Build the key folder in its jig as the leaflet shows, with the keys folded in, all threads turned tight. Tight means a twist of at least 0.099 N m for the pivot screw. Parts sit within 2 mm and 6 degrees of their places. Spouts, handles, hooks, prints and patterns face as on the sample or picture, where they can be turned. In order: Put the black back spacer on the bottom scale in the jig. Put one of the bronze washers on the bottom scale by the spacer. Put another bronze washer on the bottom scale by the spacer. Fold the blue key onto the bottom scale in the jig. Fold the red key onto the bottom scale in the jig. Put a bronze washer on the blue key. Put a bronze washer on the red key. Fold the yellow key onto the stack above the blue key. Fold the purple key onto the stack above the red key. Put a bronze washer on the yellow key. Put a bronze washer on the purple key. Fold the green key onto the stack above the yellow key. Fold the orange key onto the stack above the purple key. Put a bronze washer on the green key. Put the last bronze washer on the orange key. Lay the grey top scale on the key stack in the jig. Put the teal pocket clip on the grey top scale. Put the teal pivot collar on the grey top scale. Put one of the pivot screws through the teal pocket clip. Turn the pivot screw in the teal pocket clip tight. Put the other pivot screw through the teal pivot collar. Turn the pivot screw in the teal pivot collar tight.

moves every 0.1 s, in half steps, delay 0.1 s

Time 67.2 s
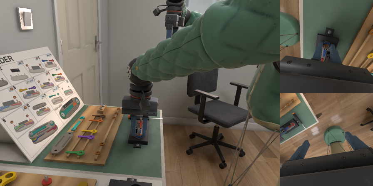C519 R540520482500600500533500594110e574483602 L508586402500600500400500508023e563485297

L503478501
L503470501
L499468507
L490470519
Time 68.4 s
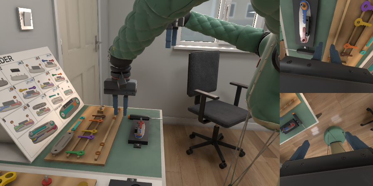C519 R540520482500600500533500594110e574482601 L487579428500600500400500508023e537465330

L485514524
L497508506
hold
hold
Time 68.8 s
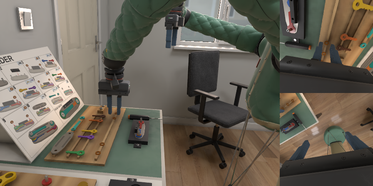C519 R540519482500600500533500594110e574482601 L483582433500600500400500508023e534465334

hold
L503502501
L503510501
L502514499
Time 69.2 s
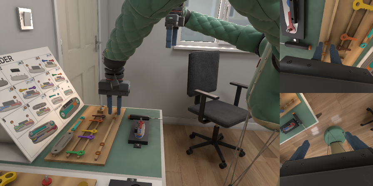C519 R540519482500600500533500594110e574482602 L483582433500600500400500508023e534466334

L502514499
L503512501
L503508501
L503502501
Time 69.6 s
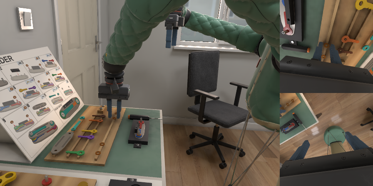C519 R540520482500600500533500594110e574482601 L483586433500600500400500508023e533467335

hold
L503496501500500500477
hold
hold
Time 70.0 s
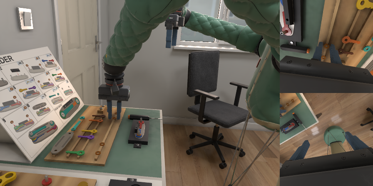C519 R540519482500600500533500594110e574482602 L483586433500600500400500508019e533467335

hold
hold
L503488501
L507476501
L522460495
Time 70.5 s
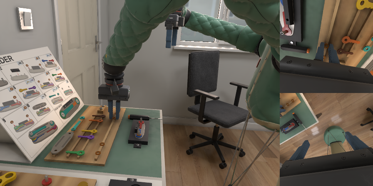C519 R540520482500600500533500594110e574482601 L483585433500600500400500508015e534466334

L542452489
L566460483e528500463
L584476478
L589494476
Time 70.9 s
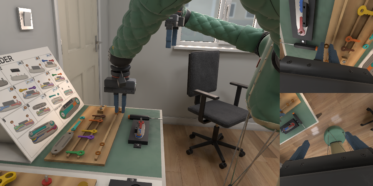C519 R540519482500600500533500594110e574482601 L493577430500600500400500508015e541465325

L585504477
L564512484
L540516490
L518510495
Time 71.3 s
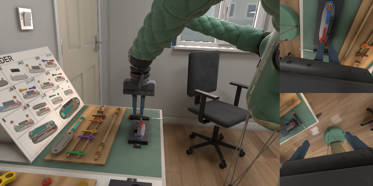C519 R540519482500600500533500594110e574483602 L509579426500600500400500508015e546466319

L507502501
hold
hold
hold
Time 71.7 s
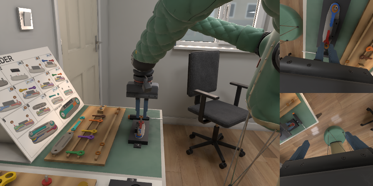C519 R540520482500600500533500594110e574483602 L510580425500600500400500508015e546466319

L503498501
hold
L502500504
L502502504
L503506501
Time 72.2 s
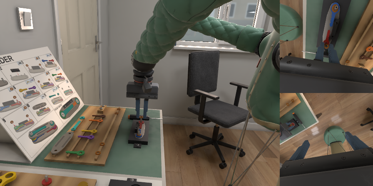C519 R540520482500600500533500594110e574483602 L510581426500600500400500508015e545466320

L502506499
L503508501
L503508501
L503508501
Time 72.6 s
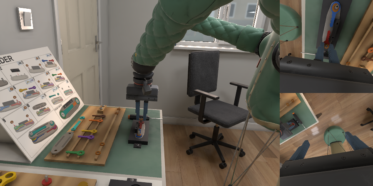C519 R540520482500600500533500594110e574483602 L510583425500600500400500508015e544467320

L503506501
L503506501
L503506501
L503504501
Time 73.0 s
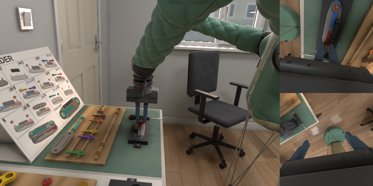C519 R540520482500600500533500594110e574483602 L510585426500600500400500508015e544468321

hold
hold
L503498501500500500510
L503498501500500500508
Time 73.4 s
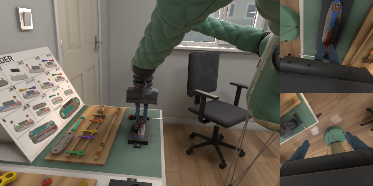C519 R540520482500600500533500594110e574483602 L510586426500600500400500508023e543468321

hold
hold
L503494501
L503488501
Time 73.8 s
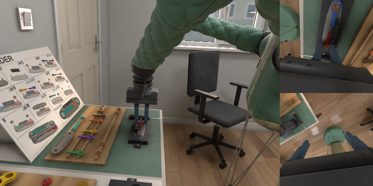C519 R540520482500600500533500594110e574483602 L510586426500600500400500508023e543468321

L503482501
L503474501
L500468500500498500500
L491468496500486500500
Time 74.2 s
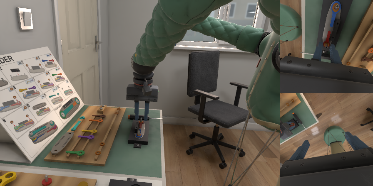C519 R540520482500600500533500594110e574483602 L510581425500600500400500507023e545466320

L477474487500470500506e503502496
L451482476498444501500e500506496
L427486464498418501500e496504502
L418490460500406500500
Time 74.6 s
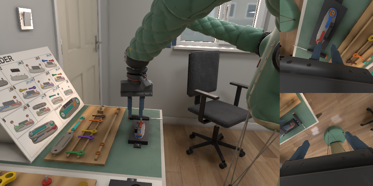C519 R540520482500600500533500594110e574483602 L499578421500600500405500469029e547467318

L417494458500402500500
L416498456500400500500
L414500457499400503500
L418504460499404503500
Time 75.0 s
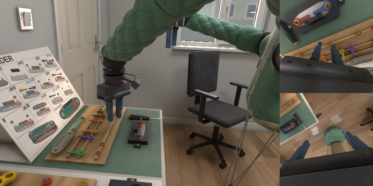C519 R540520482500600500533500594110e574483602 L481578411500600500450501413029e547465319

L428508463498416501500
L452514473500442500500
L476512488501468502500
L494506497
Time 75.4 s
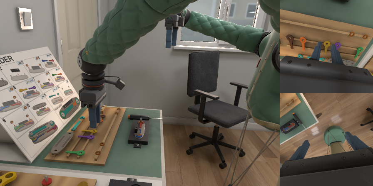C519 R540520482500600500533500594110e574483602 L470581406500600501492501400029e544465322

L502500499498498501500
hold
hold
L501502502
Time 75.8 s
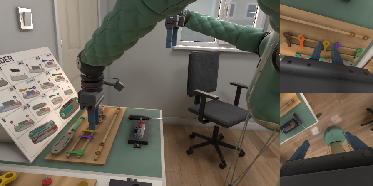C519 R540519482500600500533500594110e574482602 L470581405500600500493500400029e544464322

L501510502
L503514501
L503514501
L503512501
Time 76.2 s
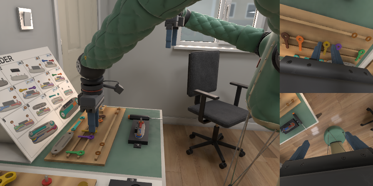C519 R540520482500600500533500594110e574483602 L469585406500600500493500400029e543465323

L503506501
L504502500
L503500501500500500471
L503498501
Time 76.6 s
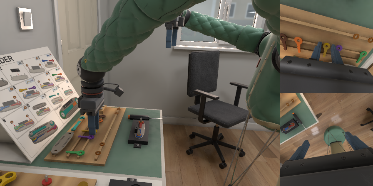C519 R540519482500600500533500594110e574482602 L469586406500600500493500400029e542466323

hold
hold
L502496499
L502488499
L504478500500502500500
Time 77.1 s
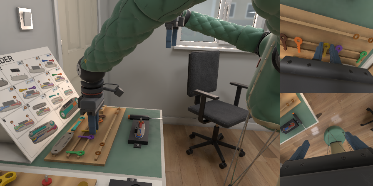C519 R540520482500600500533500594110e574483602 L469586405500600500493500400021e542466323

L514466501500514500500
L529460498500530500500
L552462495500556500500
L573470493500582500500
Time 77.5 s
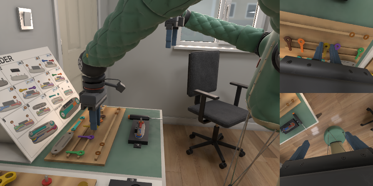C519 R540520482500600500533500594110e574482602 L473580405500600500478500402021e548466318

L584482492500596500500
L586490491500598500500e533540451
L586496491500598500500e532542454
L587500493500600500500e530542459
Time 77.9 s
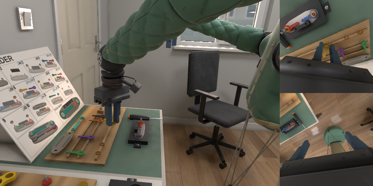C519 R540519482500600500533500594110e574483602 L490577403500600501421500439021e557473305

L582504493497596499500e528538463
L573508493497586499500e521536471
L553510497500560500500e511526483
L527510499500528500500
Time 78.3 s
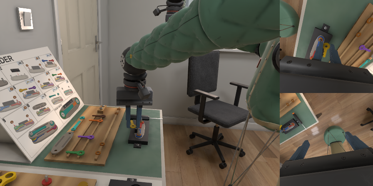C519 R540519482500600500533500594110e574483602 L506579402500600500400500500021e564482297

L511506499500510500500
hold
L503496501
hold
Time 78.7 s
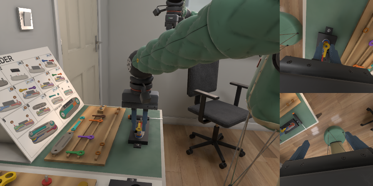C519 R540520482500600500533500594110e574483602 L508580401500600500400500507021e565482297

L503496501500500500500
L503498501500504500500
L503498501500506500500
L503500501
L503502501
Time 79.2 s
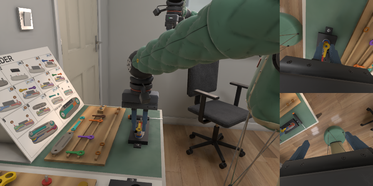C519 R540520482500600500533500594110e574483602 L508581401500600500401500510021e564482297

L503504501
L503504501
L503506501
L503506501
